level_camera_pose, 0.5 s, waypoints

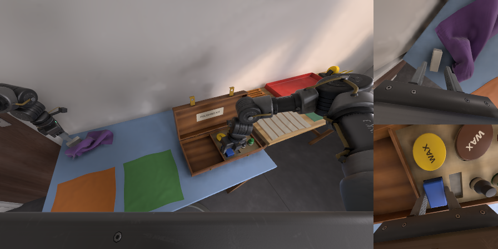R 222 613 311, 0 100 0, 94 0 34, 41. L -657 578 370, 0 100 0, 77 0 -63, 44. Base. Head 0 52. Camera 649, 0 78 62, 100 0 0
R555653328500600500594500534041 L336644343500600500577500437044 B500500500 E500500

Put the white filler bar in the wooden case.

R556650328500600500594500534056 L336646343
